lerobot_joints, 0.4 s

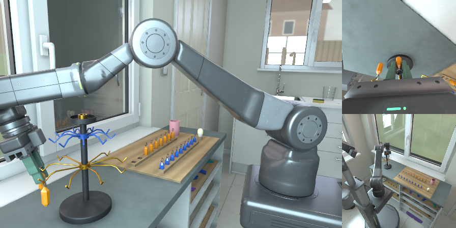R joints -33 71 30 1 99 2, 649 307 100, -29 -18 -94, 52 -85 0, 16. Torso joints 489. Base. Camera 153 710 381, 34 -92 -19, -93 -36 3
{"j1.pos": -32.9, "j2.pos": 70.9, "j3.pos": 29.6, "j4.pos": 0.6, "j5.pos": 99.4, "j6.pos": 1.6, "grip.pos": 15, "t1.pos": 489.5, "forward.pos": 0.0, "left.pos": 0.0, "turn_left.pos": 0.0}

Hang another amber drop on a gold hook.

{"j1.pos": -33.0, "j2.pos": 70.6, "j3.pos": 31.0, "j4.pos": 0.6, "j5.pos": 98.3, "j6.pos": 1.6, "grip.pos": 32, "t1.pos": 489.5, "forward.pos": 0.0, "left.pos": 0.1, "turn_left.pos": 0.0}
